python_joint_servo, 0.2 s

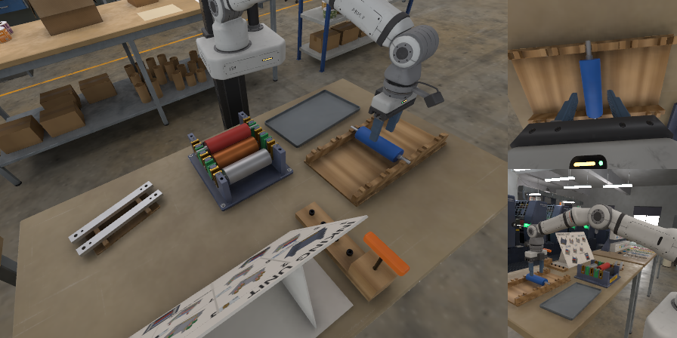R joints -16 67 44 0 70 4, 772 204 83, -1 -1 -100, 22 -98 1, 55. Torso joints 568. Base. Camera 1176 -272 552, -66 17 -73, 35 93 -9
arm.servo_j([-0.281, 1.166, 0.764, -0.005, 1.219, 0.065])
arm.gripper.move(0.055)
torso.move(0.568)
base.move(0.000, 0.000, 0.000)

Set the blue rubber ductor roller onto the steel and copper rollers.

arm.servo_j([-0.280, 1.184, 0.777, -0.005, 1.188, 0.063])
